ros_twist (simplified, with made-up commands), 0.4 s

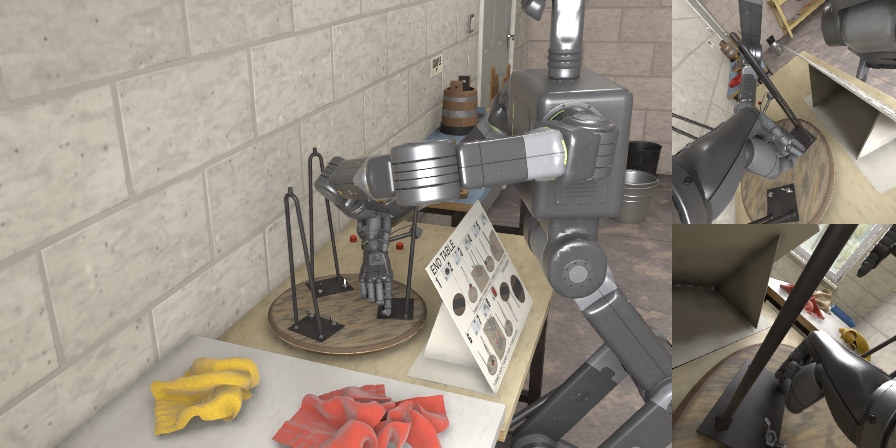R 349 -34 43, -8 31 -95, 4 95 31, 0, tips 21 44 80, 18 44 123, 6 44 74, -10 40 66, -22 38 60. L 361 46 234, -11 -2 -99, 44 90 -7, 7, tips 15 -31 124, 16 -63 125, 6 -43 74, -10 -40 66, -21 -40 60. Base. Camera 381 1361 818, 5 -93 -37, -100 -4 -4

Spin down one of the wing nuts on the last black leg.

right_twist: {linear: {x: 0.053, y: -0.047, z: -0.001}, angular: {x: 0.00, y: 0.00, z: 0.00}}
right_gripper: {position: 0.000}
right_thumb: {thumb_x: 0.000, thumb_y: 0.000, thumb_z: 0.000}
right_index: {index_x: -0.001, index_y: 0.007, index_z: 0.003}
right_middle: {middle_x: 0.000, middle_y: 0.000, middle_z: 0.000}
right_ring: {ring_x: 0.000, ring_y: 0.000, ring_z: 0.000}
right_little: {little_x: 0.000, little_y: 0.000, little_z: 0.000}
left_twist: {linear: {x: 0.000, y: 0.001, z: 0.000}, angular: {x: 0.00, y: 0.00, z: 0.00}}
left_gripper: {position: 0.007}
left_thumb: {thumb_x: 0.000, thumb_y: 0.000, thumb_z: 0.000}
left_index: {index_x: 0.000, index_y: 0.000, index_z: 0.000}
left_middle: {middle_x: 0.000, middle_y: 0.000, middle_z: 0.000}
left_ring: {ring_x: 0.000, ring_y: 0.000, ring_z: 0.000}
left_little: {little_x: 0.000, little_y: 0.000, little_z: 0.000}
cmd_vel: {linear: {x: 0.000, y: 0.000}, angular: {z: 0.000}}
